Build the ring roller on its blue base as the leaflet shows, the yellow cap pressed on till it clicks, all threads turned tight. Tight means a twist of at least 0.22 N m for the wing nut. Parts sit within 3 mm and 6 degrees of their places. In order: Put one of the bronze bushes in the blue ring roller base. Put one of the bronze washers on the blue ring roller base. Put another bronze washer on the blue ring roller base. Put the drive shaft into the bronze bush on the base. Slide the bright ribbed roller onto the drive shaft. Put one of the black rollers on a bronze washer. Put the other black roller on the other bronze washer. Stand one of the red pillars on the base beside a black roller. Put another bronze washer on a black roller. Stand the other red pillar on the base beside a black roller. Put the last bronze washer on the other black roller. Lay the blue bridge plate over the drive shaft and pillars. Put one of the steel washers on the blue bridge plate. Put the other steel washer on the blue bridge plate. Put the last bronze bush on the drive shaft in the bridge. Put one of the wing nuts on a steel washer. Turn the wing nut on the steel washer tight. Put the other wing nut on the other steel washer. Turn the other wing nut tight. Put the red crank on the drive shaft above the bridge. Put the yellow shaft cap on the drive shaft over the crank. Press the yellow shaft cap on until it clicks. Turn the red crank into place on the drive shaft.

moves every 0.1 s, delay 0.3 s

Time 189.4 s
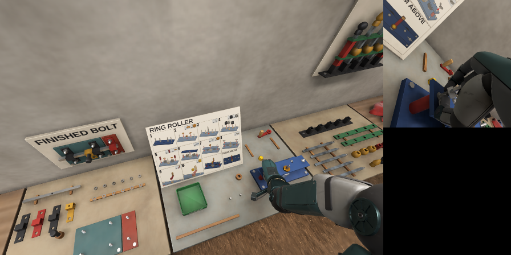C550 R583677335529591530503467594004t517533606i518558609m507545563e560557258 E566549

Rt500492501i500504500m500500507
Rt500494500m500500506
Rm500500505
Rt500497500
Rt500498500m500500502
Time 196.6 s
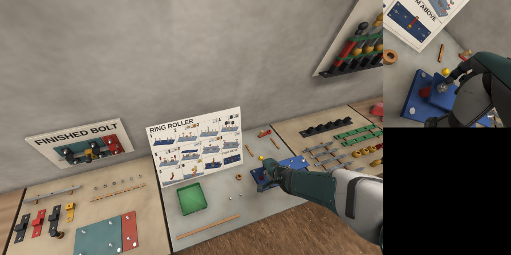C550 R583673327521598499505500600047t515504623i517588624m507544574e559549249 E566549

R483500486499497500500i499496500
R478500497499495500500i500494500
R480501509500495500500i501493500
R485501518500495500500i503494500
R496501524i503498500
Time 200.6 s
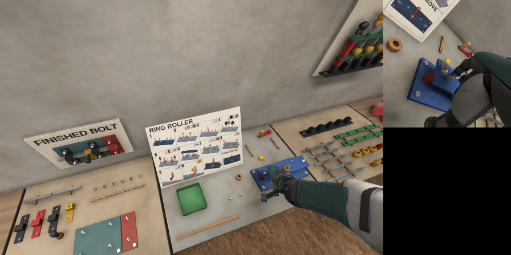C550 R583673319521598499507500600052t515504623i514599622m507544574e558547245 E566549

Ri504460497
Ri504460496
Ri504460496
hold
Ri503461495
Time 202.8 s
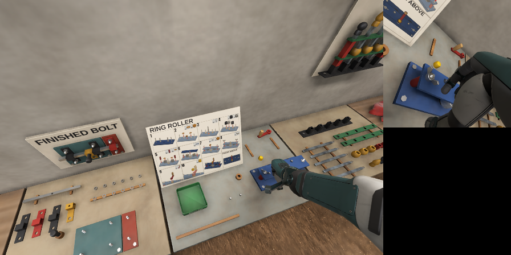C550 R590665323520598499512499599033t515507621i517567616m507544574e559545243 E566549

R551513499503513502500t501509497i501495500
R552514499502513502500t501506499i501495500
R552514499502512502500t500503500
R552514499503512501500
R551515498503512501500t500502500
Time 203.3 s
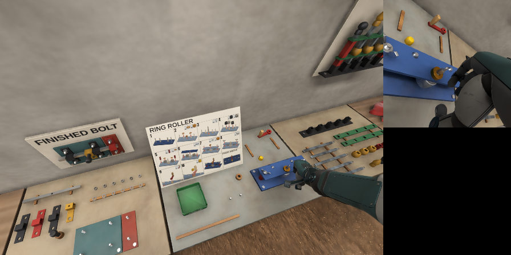C550 R615671323515599497535497594018t517523607i517568608m507544574e571552248 E566549

R549517498502511501500t501503500
R538521499502508501500t500501499i500497499
R525525499501505500500t500502500i499499500
R512521499t500502499i500497499
R505513499t500501500i500501500
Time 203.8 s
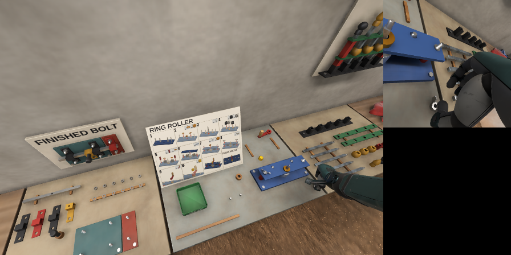C550 R639680323511599498553496585014t517526607i518567608m507544574e584563252 E566549

R501506499
hold
hold
hold
R500509500
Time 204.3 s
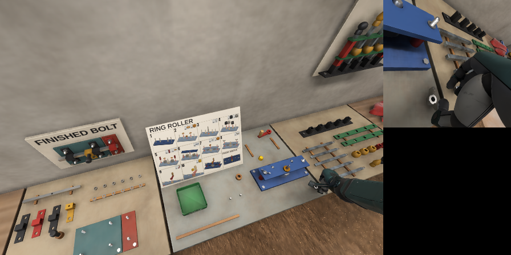C550 R643687323511599498554495584013t517527606i518566607m507544574e587568254 E566549

R500518500
R500522500
R500519500
R499511499
R499504499
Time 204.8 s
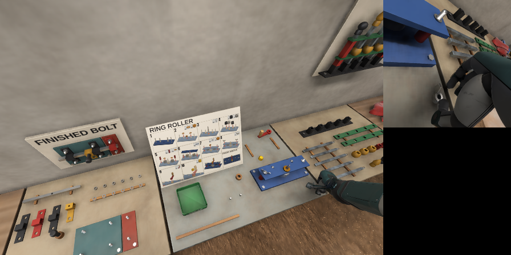C550 R643694323511599498554495584013t517527606i518566607m507544574e589572256 E566549

R500500500
Rt500505500i500496500
hold
Rt501504500i501496500
Rt501502500i501496500
Ri500496500
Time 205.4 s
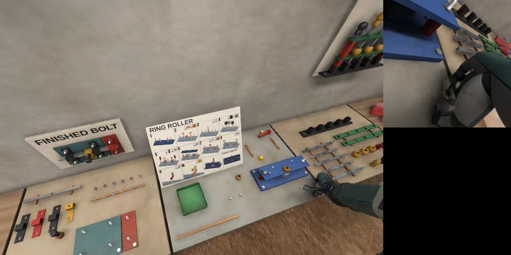C550 R643696323512599498554495584010t517529606i518565607m507544574e590574257 E566549

Rt500502500i500496500
Rt500499499i500499499
Rt500501498i500498498m500500498
Rt500503498i500497498m500500497
R500495500m500500497
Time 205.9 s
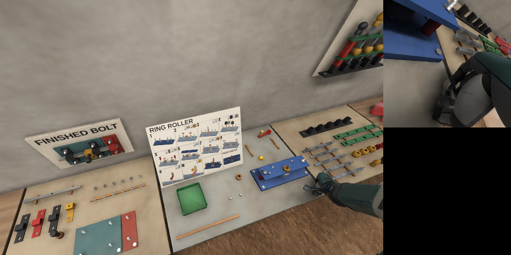C550 R643696323512599498554495584005t518532607i518560608m507544574e590574257 E566549

R500489500t500504499i500496499m500500497
R499481502i501495499m500500497
R497474507500499500500t500504499m500500497
R491467520500497500500m500500497
R485465532500494500500m500500497
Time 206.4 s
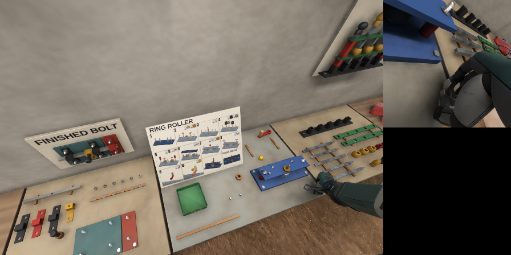C550 R643692323511599499554495584004t518533606i518560608m507544570e589571256 E566549

R482465539500493500500
R482467541500493500500i501495497m500500497
R483474539500494500500
R485483534500495500500
R490497520m500501498
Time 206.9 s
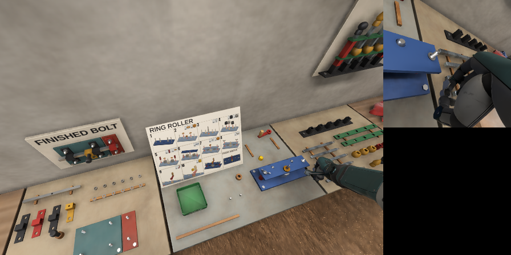C550 R636674339512599500546495589004t518533606i518560608m507544565e581566257 E566549

R496508507
R499508501501500500500
hold
hold
hold
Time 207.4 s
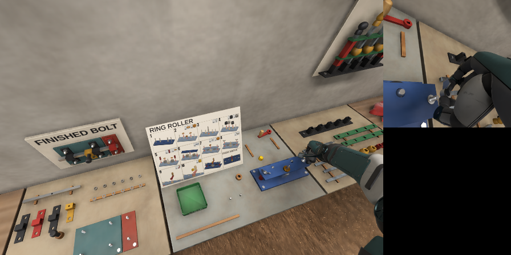C550 R632672349512599500542495591005t518533606i519560608m507545563e580569261 E566549

R500502499
R500504499
R500507500
R501508500
R500507500
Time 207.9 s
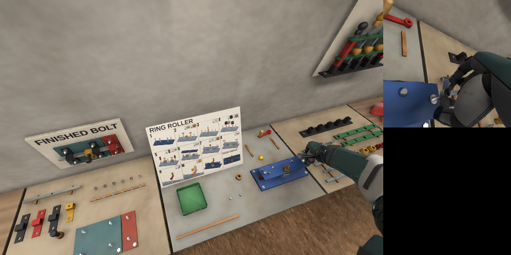C550 R632673348512599500542495591005t518533606i519560608m507545562e580569261 E566549

R500506500
R500506500
R500505500
hold
R500501500
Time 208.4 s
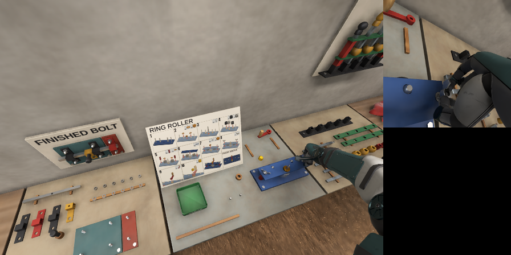C550 R632677349512599501542495591005t518533606i519560608m507545562e580571262 E566549

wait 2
Rt500502499i500497499
Rt500500501i500499500
Rt500498500i500502500
Rt500495501i500504500
Rt500493501i500507500m500499503
Rt500494500i499506500m500499507
Rt500498499m500499509
Rt500501499i499501500
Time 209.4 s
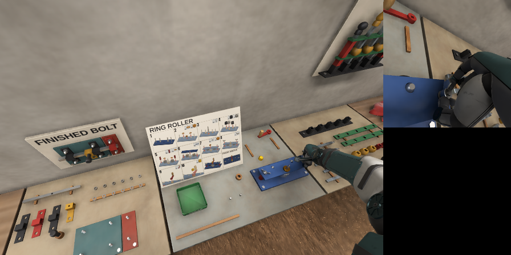C550 R632678349512599500542495591011t517528607i518564608m507545563e581571262 E566549

R500495500m500500505
R500488499
R496484494t498489502i498512501
R489487484t498484510i498521515
R488491483t498481516i498520516
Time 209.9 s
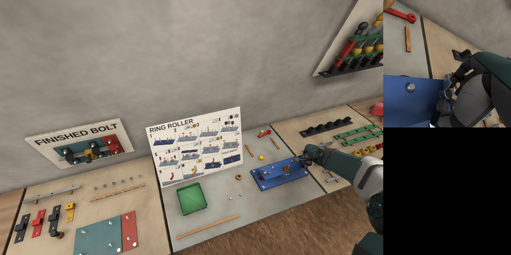C550 R632676349512599501542495591014t517526606i517567608m507544573e580570261 E566549

Rt499486513i500511511m500500501
R502499494498500501500i500503503
R508501490495501502500
R507500483496502502500
R501500478498502501500
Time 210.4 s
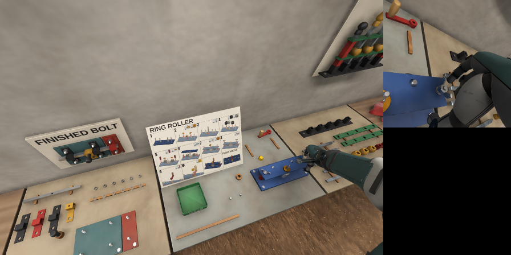C550 R629672343511599500542495591047t515505623i515589624m507544574e578564257 E566549

R492500480
R482500488500498500500
R478501499499497500500i501497500
R480501511499496500500i501496501
R487501520500496500500i502496501
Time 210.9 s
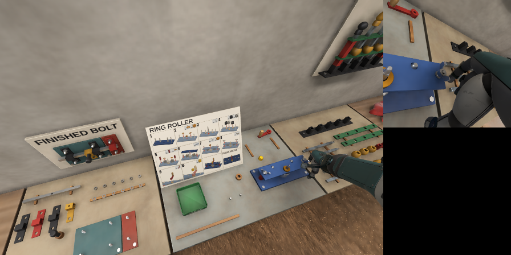C550 R628672334510599496544499590049t515504623i514592624m507544574e577560254 E566549

R498501525
R510500522
R519500514500502500500i501503500
R522500502500503500500
R520500490500504500500i500505499
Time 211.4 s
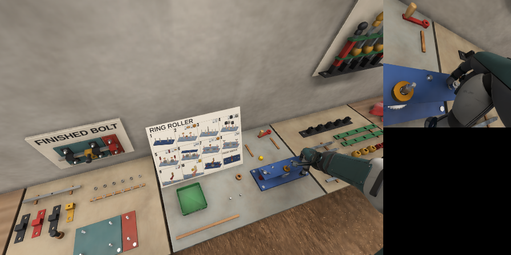C550 R623672342510599496539499592045t515504623i515585625m507544574e576563258 E566549

R513500481500504500500i499505499
R503500475i498504499
R492500477
R482500484500499500500i498497500
R478500495500497500500i499494501
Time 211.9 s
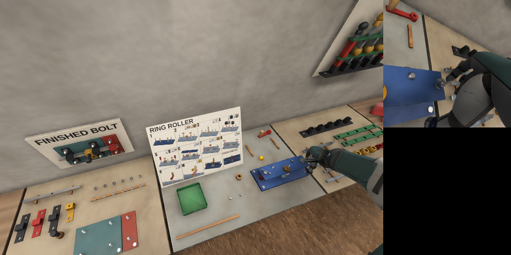C550 R630672339509599496544500590049t515504623i517592624m507544574e578563256 E566549

R479500508500496500500i500492501
R485501518499496500500i501492501
R496501524499497500500i502496501
R508501523t499500500
R517501515500501500500t500500501i502502500
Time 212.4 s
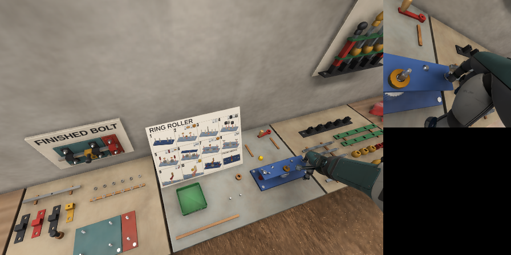C550 R622672337510599497540499592047t515504623i513589624m507544574e575560256 E566549

R521500504500503500500i501504500
R521500492500504500500i500506499
R515500482501504500500i499506500
R504500475501503500500i499505500
R492500476500501500500i498501500
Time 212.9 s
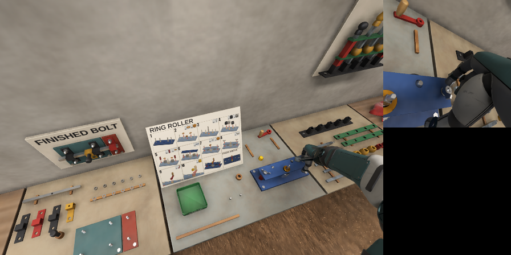C550 R628672343509599495541500591045t515504624i517585624m507544574e579565258 E566549

R483500482500499500500
R479500494500497500500i499495500
R479500507499496500500i500493500
R484501517499496500500i502493501
R494501524499497500500t499500500i502496501
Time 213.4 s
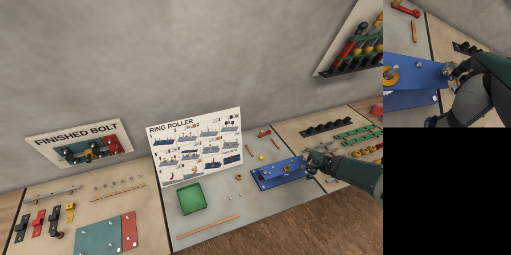C550 R625672334510599497542499591050t515504624i513595623m507544574e576560254 E566549

R507501523500499500500t500500499
R517501517500501500500i501501500
R521500506500503500500i501503500
R521500493500504500500t500499500i500505500
R515500483500504500500i499506499
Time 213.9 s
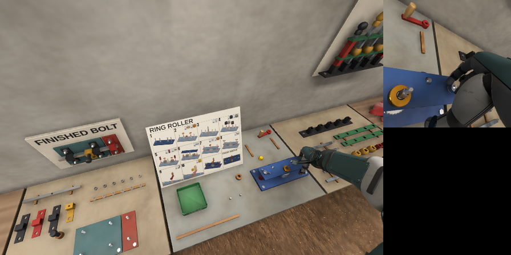C550 R624673343510599496539500592044t515505623i515584624m507544574e577565259 E566549

R506500476500503500500i498505499
R494500476
R484500481500499500500
R479500492500497500500i499495501
R478500505500496500500i500493501
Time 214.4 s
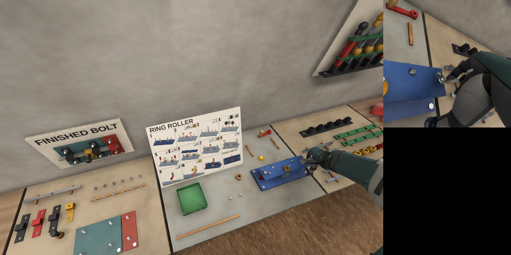C550 R629673336509599496544500590050t515504623i515595623m507544574e578562255 E566549

R483501516500496500500i501493501
R493501523500497500500i502496501
R506501524t499500500
R516500518500501500500i502501500
R521500507500503500500t501500500i501504500
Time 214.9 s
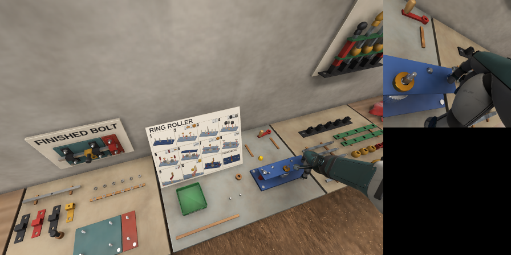C550 R622673339510599496539500592046t515504623i514586624m507544574e575562257 E566549

R522500495500504500500t501500500
R516500484500504500500i500506500
R506500476i499505499
R498500477i498502499
R493500484
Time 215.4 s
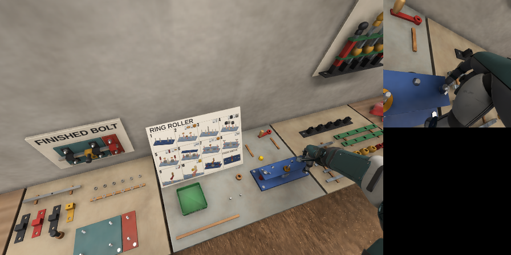C550 R630673342509599496542500591047t515504623i517588625m507544574e579565258 E566549

R491500491i498495500
R489501496500499500500i500493501
R487500500500498500500i501491501
R484500503500497500500t499500500i502490501
R483500506499497500500i503489502
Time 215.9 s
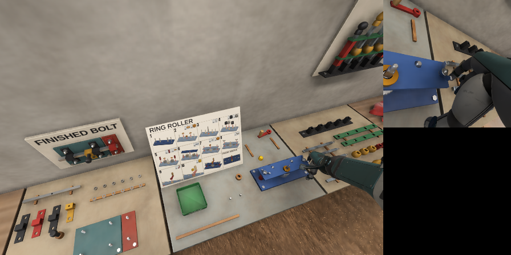C550 R628673335509599496544500590051t515504623i514596623m507544574e577561254 E566549

R482500508499496500500t499500500i505488502
R479501511499495500500t499500500i505487502
R476501513i506487501
R475502513499495500500i506488501
Ri507489501
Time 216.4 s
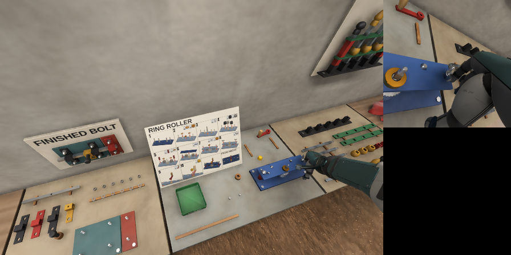C550 R624673336509600497542499591049t515504623i511593623m507544574e575561255 E566549

hold
Ri507490501
Rt501500500i508490501
R477502510
R488500503498496499500i509490501
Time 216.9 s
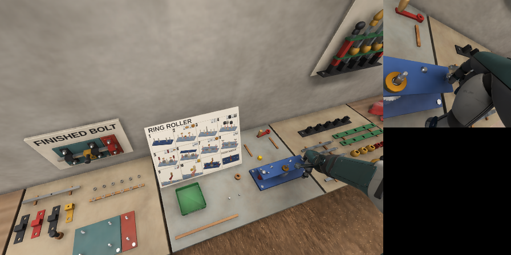C550 R623673337509600497542499591047t514504623i512589624m507544574e575561256 E566549

R502498495498499499500
R505493494498500499500i509490501
R501487497
R499478500i503499500
R500470500i497507500
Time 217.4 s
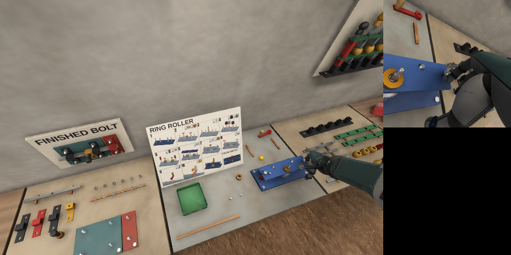C550 R627671334509600496544500590043t515505623i520581625m507544574e577560254 E566549

R500466499500500500500i495509500
R500467500i495508499
R500478501i496504499
R499491501
hold
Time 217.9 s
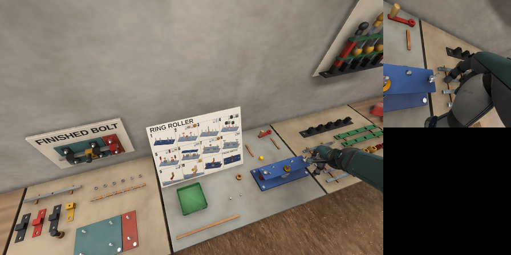C550 R627657334509599495543500590046t515505623i518588625m507544574e573554248 E566549

R499500501i499500500
hold
hold
B502500497
B511500487
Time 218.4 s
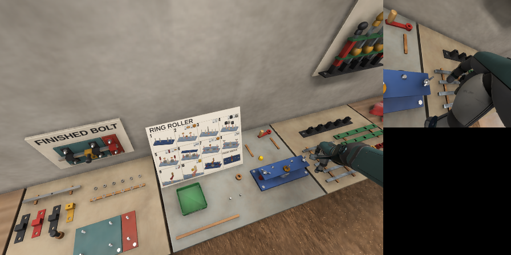C550 R627654334509599495543500590047t515505623i515589624m507544574e573553248 E566549

B524499470
R504502500500500500500 B538498453
B547498441
R501501499 B553497435
R500500499 B554497433
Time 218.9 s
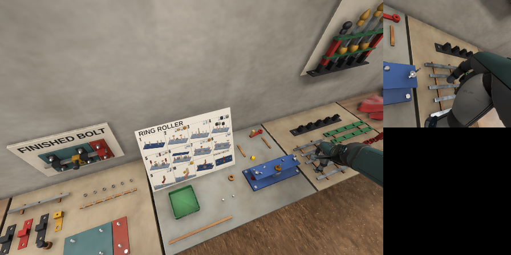C550 R628654334510599495543500590047t515505623i515589624m507544574e573553247 E566549

B551497437
B542498448
B531499461
R497498499 B517499479
R498499500 B508499496
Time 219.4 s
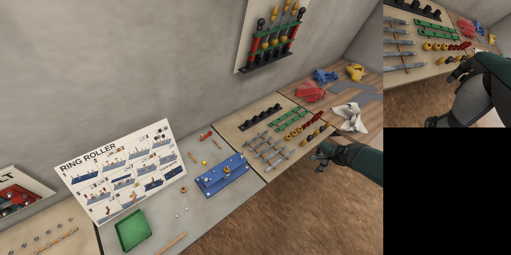C550 R627655334509599495543500590047t515505623i515589624m507544574e572553247 E566549

R497499500 B508500514
R499499500 B518500530
R501501501 B528501544
B537501555
R499500501 B543502566
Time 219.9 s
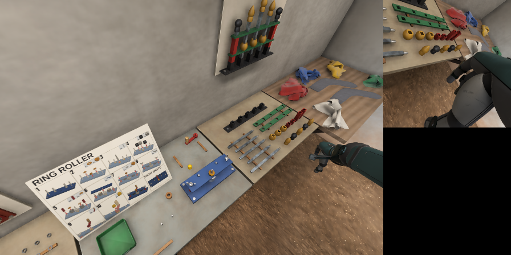C550 R627654334510599496543500590047t515505623i515589624m507544574e573553248 E566549

B547503572
B549503576
B550503574
B547503571
B542503566
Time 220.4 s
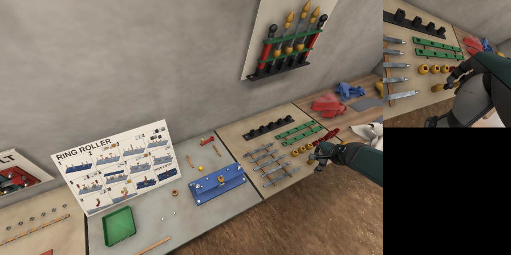C550 R627654335509599496543500590047t515505623i515589624m507544574e572553248 E566549

B536502556
B529502542
B519501528
R500500499 B509501513
R500499498
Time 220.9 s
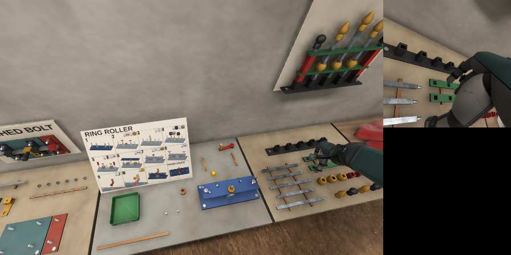C550 R627654334509599495543500590047t515505623i515589624m507544574e572553247 E566549

hold
hold
hold
hold
B500500500
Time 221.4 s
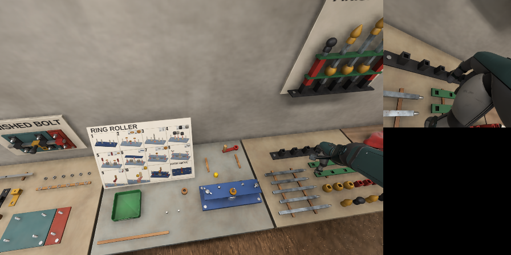C550 R627654334510599496543500590047t515505623i515589624m507544574e573553248 E566549

Rt500498500i501502500m499500502
Rt500494501i503507502m499503518
Rt500488501i506513501m498519539
Rt500486499i506512500m500551546
Rt500489499i506507500m501555533
Ri504505499m502539514
Rm501522501
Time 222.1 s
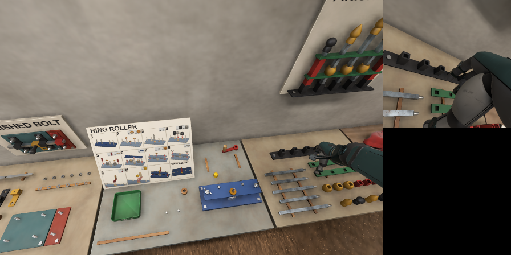C550 R627654334510599496543500590065t515496625i519600625m505551603e573553247 E566549

hold
R499500500t500505501i500496501m500500498
R490502500500499500500t500517501i500488501m500490499
R478504499500497501500i500487501m500489500
R464507499500496501500t500513500i500489500m500488500
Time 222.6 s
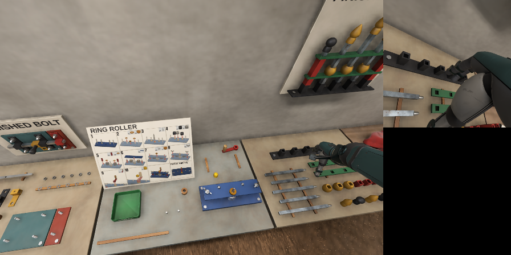C550 R627654334509599496543500590096t515489623i524605625m506605626e573553247 E566549

R454508499501495501500t500513500i500489500m500488500
R449510499501494501500t500515500i500489500m500488500
R448510499500493501500t500514500i500489500m500488500
R448510500500493502500t500505500i500489500m500488500
R447510501500493502500t500502500i500495500m500495500
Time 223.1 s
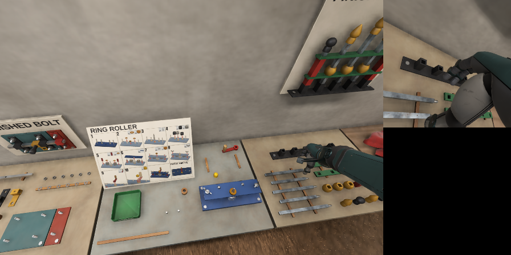C550 R611658334508600497537500593063t515509624i524587626m506587625e566549246 E566549

R447511504501492502500t500502500i500494500m500495500
R448512508500492502500m500497500
R451513515500492502500t500504499i500496499m500496499
R454515522500493502500t500501500i500499500m500499500
R461515532501494502500
